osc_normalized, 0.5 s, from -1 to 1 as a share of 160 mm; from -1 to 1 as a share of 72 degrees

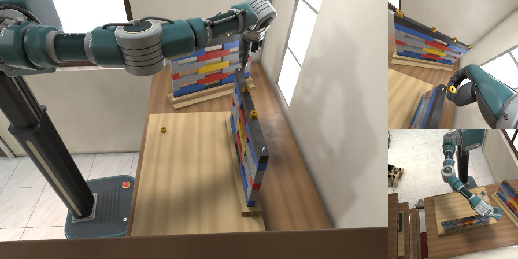R 706 -62 317, 0 0 -100, 31 95 0, 13, tips 15 32 125, 24 58 125, 6 61 126, -11 43 56, -22 41 51. Base. Camera 417 -797 743, 11 71 -70, 99 -17 -2

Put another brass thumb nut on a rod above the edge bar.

[-0.092, 0.013, -0.025, 0.000, -0.058, 0.001, 1.00, 0.000, 0.000, 0.000, 0.000, 0.000, 0.000, 0.000, 0.000, 0.000, 0.000, 0.000, 0.000, 0.000, 0.000, 0.000, 0.000, 0.000, 0.000]
